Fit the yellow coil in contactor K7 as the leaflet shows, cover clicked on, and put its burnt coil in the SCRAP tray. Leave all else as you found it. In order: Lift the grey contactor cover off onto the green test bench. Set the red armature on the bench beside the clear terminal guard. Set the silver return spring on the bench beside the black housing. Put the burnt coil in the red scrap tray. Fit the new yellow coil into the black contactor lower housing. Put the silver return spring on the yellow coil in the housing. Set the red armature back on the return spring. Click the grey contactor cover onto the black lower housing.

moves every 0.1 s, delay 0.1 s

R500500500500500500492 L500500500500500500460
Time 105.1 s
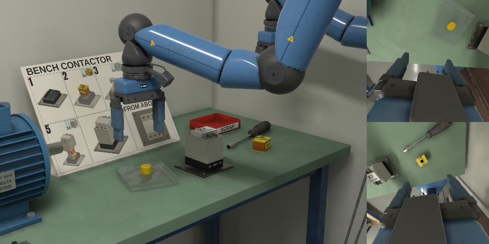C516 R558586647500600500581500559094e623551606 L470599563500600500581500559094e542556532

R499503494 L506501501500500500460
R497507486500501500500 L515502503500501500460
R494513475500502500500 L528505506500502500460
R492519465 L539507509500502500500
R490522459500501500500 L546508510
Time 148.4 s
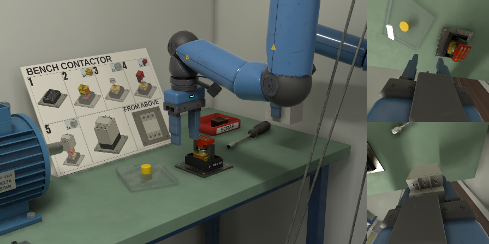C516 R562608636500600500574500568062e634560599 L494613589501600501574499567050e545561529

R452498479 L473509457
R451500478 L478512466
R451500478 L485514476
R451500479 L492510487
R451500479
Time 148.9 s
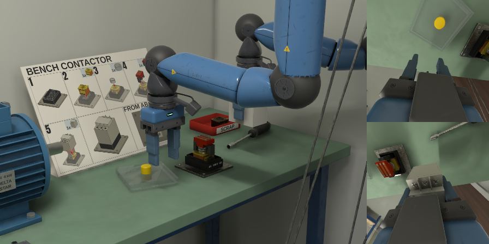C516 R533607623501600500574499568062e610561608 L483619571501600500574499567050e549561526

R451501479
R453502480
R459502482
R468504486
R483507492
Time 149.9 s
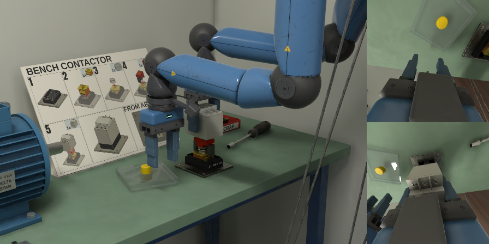C516 R508611612500600500574500568062e588555607 L483619571500600500574500567050e549561526

R501507500
R502516499
R502522499
R501524500
R500521500
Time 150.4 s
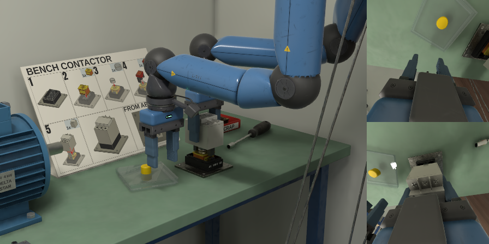C516 R509620612500600500574500568062e588555607 L483619571500600500574500567050e549561526

R499516500
R500511500
R501509500
R501508500
R500507500
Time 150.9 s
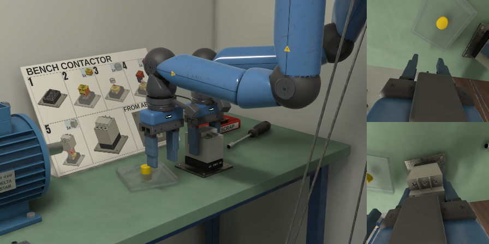C516 R508627612500600500574500568062e587555607 L483619571500600500574500567050e549561526

R500510500
R501513500
R501513500
hold
R501513500
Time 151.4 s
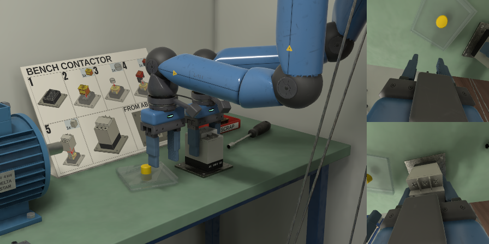C516 R508627612500600500573500568062e586554607 L483619571500600500574500567050e549561526

hold
R501512500
R500506500
R500501500
R500499500
R500498500
R500497500
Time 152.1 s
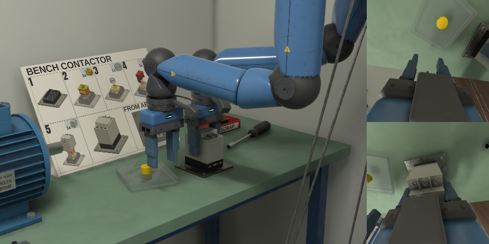C516 R508627612500600500573500568062e587555607 L482619571500600500574500567050e549562526

hold
hold
R500499500500500500510
R500500500500500500520
hold
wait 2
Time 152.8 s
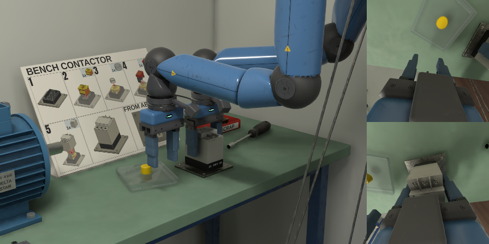C516 R508627612500600500573500568081e587555607 L483619571500600500574500567050e549561526

R502499498
R508493492
R515487484
R522480476
R527475471
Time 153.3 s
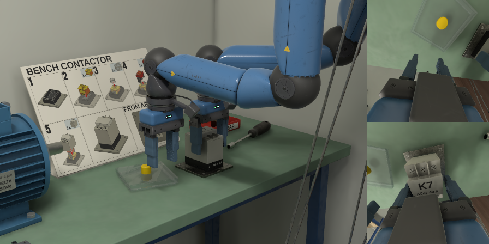C516 R514621605500600500574500568082e594557605 L483619571500600500574500567050e549561526

R529473468
R530473467500500499500
R527475470
R522479475
R513488486
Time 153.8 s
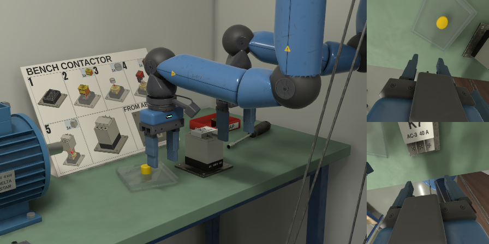C516 R529607589500600501574500568082e607560603 L483619571500600500574500567050e549561526

R505497495
hold
hold
hold
hold
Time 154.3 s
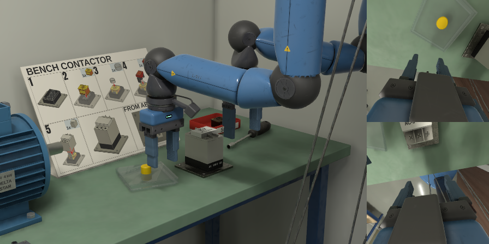C516 R531607588500600500574500568082e608560603 L483619571500600500574500567050e549561526

hold
hold
hold
hold
hold
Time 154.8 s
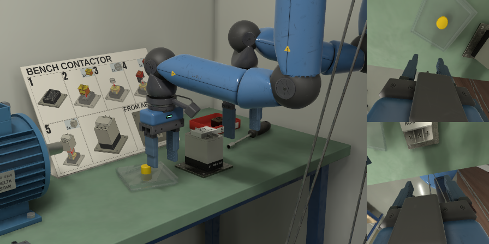C516 R531607588500600500574500568082e608560603 L483619571500600500574500567050e549561526

hold
hold
hold
hold
hold
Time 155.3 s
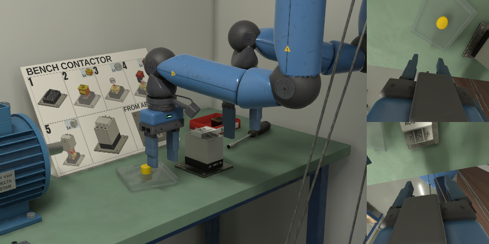C516 R531607588500600500574500568082e608560603 L483619571500600500574500567050e549561526

done
